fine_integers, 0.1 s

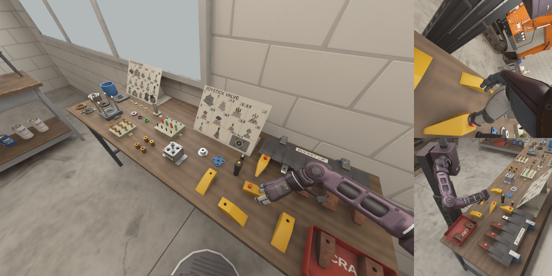R 390 -145 118, 24 22 -94, -67 74 0, 56, tips 13 5 105, 20 74 106, 5 74 106, -8 34 55, -18 32 50. Base. Camera 131 18 650, 68 17 -71, 25 -97 0
39044,-14480,11817,-10118,26343,1750,5649,1290,468,10465,2012,7391,10575,522,7362,10591,-838,3428,5491,-1785,3240,4956,0,0,0

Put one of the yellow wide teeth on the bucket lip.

38941,-14550,11852,-10108,26327,1755,5614,1293,448,10468,2006,7373,10576,518,7344,10589,-842,3442,5477,-1771,3251,4954,124,505,841
